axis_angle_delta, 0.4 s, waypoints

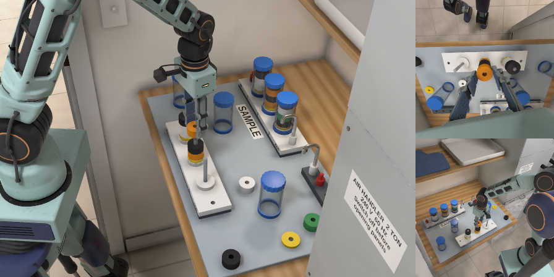R 352 237 169, 0 0 -100, -56 83 0, 41. Base. Camera 430 -692 989, -4 73 -68, 100 6 1

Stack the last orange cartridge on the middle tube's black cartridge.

position: 0.1 0.1 -2.7; gripper: 3.7
base: 0.0 0.0 0.0
